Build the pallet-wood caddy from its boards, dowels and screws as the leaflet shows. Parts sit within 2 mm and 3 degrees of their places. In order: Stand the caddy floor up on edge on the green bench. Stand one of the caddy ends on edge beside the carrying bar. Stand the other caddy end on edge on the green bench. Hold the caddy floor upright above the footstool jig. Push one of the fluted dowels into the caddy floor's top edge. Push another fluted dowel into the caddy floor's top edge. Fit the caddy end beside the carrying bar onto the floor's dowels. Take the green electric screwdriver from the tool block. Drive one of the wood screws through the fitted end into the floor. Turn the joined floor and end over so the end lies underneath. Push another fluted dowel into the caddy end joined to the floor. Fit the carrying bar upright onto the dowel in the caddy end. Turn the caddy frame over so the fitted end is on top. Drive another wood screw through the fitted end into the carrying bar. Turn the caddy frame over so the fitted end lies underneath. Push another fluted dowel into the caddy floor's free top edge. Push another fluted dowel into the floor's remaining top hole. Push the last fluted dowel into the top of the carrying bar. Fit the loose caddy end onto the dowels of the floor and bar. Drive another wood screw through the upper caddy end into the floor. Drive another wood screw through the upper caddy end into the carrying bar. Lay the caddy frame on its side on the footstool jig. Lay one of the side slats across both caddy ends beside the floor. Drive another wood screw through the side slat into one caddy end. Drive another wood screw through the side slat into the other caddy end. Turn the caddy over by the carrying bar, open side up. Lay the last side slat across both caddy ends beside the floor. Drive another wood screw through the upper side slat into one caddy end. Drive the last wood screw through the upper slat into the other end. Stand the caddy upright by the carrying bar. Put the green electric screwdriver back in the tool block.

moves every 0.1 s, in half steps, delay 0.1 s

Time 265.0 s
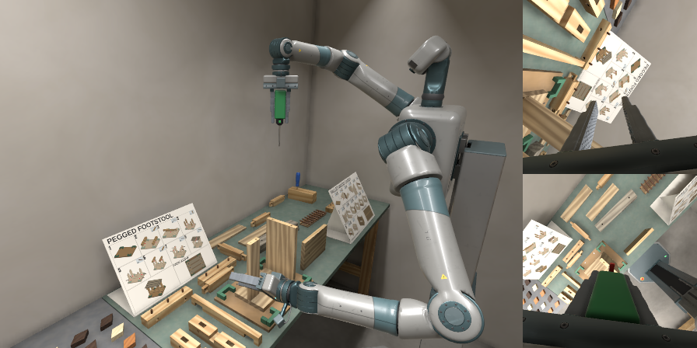C517 R518538546501600501600499496042e590482589 L479655460419520555452423458044e606619383

L533520507461506522500
L535516509461506522500
L537514512461506522500
L538512514463506524500
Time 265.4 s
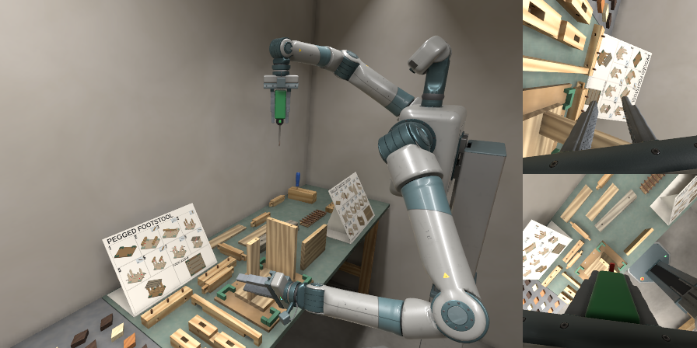C517 R518538546500600501600500496042e590482589 L485659461418522553464408482044e605615378

L542506518463508524500
L544502521463508524500
L545500523464508525500
R506496501 L547498525464508525500
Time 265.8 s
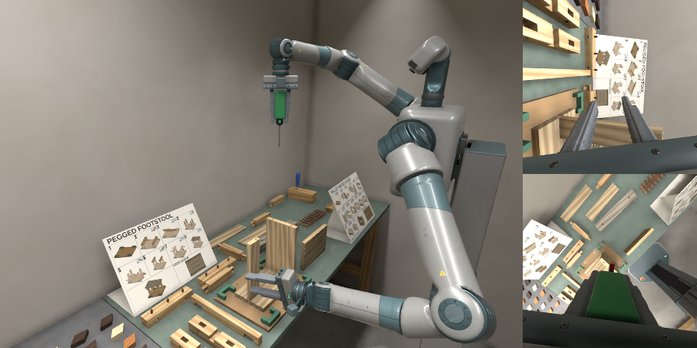C517 R518538546501600501600499496042e590482589 L491661464417522552477403505044e603611375

L546496527464508525500
L549494531464508525500
L550492532465508527500
L553492533465508527500
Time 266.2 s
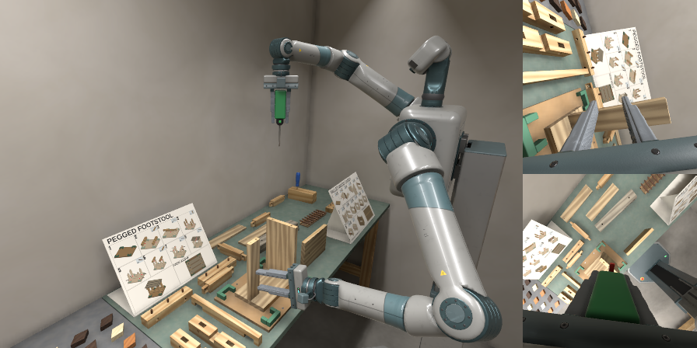C517 R518538546501600501600500496042e590482589 L498660468417521551491404525044e605611375

L554490534465508527500
L555490539465508527500
L554488537466508528500
L553488540468508527500
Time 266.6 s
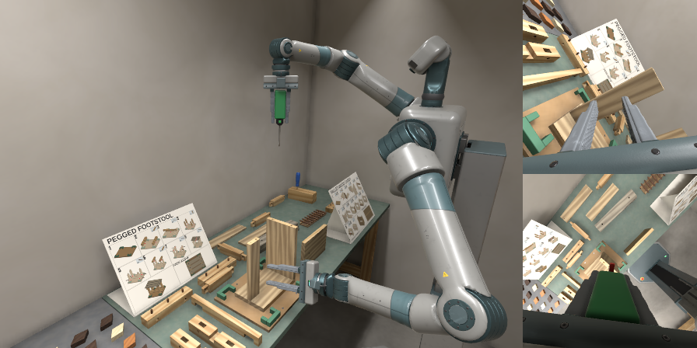C517 R518538546501600501600499496042e590482589 L508659475416518551510412547044e610613377

L553490540468508527500
L555490541468508527500
L555492541466508528500
L555494541466508528500
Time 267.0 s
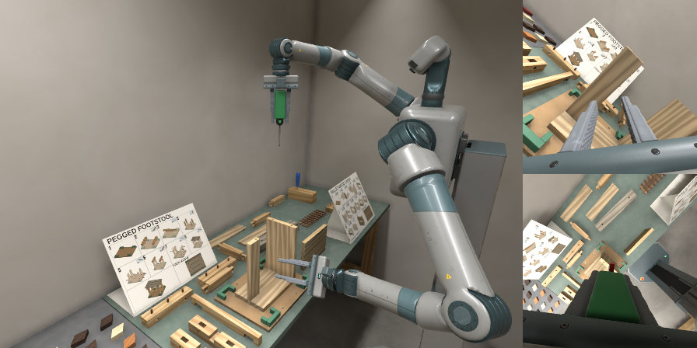C517 R518538546501600501600499496042e590482588 L517658482415514551525426563044e616616381

L553496543468508530500
L553498543468510530500
L551500544468510530500
L550500542469510529500
